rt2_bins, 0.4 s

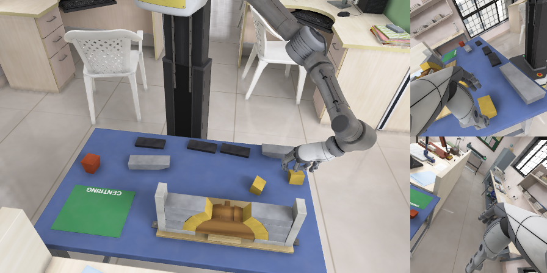R 489 -375 495, 0 0 -100, 100 0 0, 104, tips 9 -10 133, 25 112 135, 7 113 135, -11 113 131. L 369 661 70, -16 -7 -99, -34 94 -1, 69, tips 12 -8 134, 25 -93 135, 7 -93 136, -11 -44 71. Base. Camera 1141 606 799, -70 -27 -66, -39 92 4

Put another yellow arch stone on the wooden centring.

0 128 128 128 128 128 128 0 128 128 128 128 128 128 128 128 128 128 128 128 128 128 127 128 128 127 86 128 128 128 128 128 128 128 128 128 128 128 128 128 128 128
